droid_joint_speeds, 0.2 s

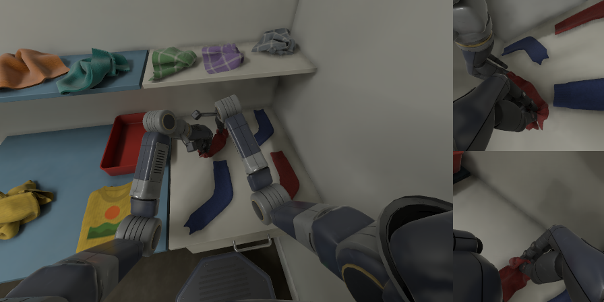R joints -14 42 -3 72 -10 -77 17, 643 -84 832, 4 0 -100, 100 -4 4, 0, tips 16 38 125, 22 51 126, 5 48 126, -12 47 122, -27 49 109. L joints -8 37 -10 82 30 -88 -35, 539 -5 834, 1 -1 -100, -51 86 -2, 0, tips 15 -39 125, 22 -52 126, 3 -47 125, -12 -47 122, -28 -49 109. Torso joints 511. Base. Head -10 52. Camera 112 -17 1365, 60 -10 -79, -17 -98 0

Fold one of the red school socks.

[0.10, -0.09, 0.03, 0.27, 0.09, -0.15, -0.19, 1.00, 0.000, 0.000, 0.000, 0.000, 0.000, 0.000, 0.000, 0.000, 0.000, 0.000, 0.000, 0.000, 0.000, 0.000, 0.000, -0.13, -0.02, -0.05, 0.14, -0.10, -0.03, 0.24, 1.00, 0.000, 0.000, 0.000, 0.000, 0.000, 0.000, 0.000, 0.000, 0.000, 0.000, 0.000, 0.000, 0.000, 0.000, 0.000, 0.000, 0.000, 0.000, 0.00, 0.00, 0.00]
